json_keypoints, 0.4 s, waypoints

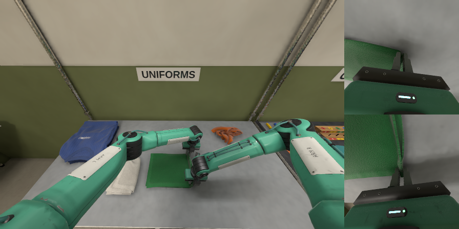R 400 -116 831, 3 10 -99, 2 -100 -10, 11. L 584 -116 829, -3 11 -99, 1 -99 -11, 8. Base. Head 0 40. Camera 141 -4 1560, 76 0 -65, 0 -100 0
{"right": {"points": [395.9, -127.5, 950.3, 399.8, -100.7, 832.4, 400.3, -131.2, 829.5]}, "left": {"points": [588.4, -128.6, 947.9, 584.4, -129.6, 827.1, 584.1, -101.6, 830.2]}, "base": [0.0, 0.0, 0.000], "head": [0.000, 0.697]}

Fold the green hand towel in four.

{"right": {"points": [396.4, -95.0, 990.8, 399.5, -81.1, 871.0, 399.7, -106.3, 870.7]}, "left": {"points": [589.5, -94.2, 988.3, 584.5, -105.3, 868.3, 584.2, -79.5, 868.7]}, "base": [0.1, 0.1, 0.000]}
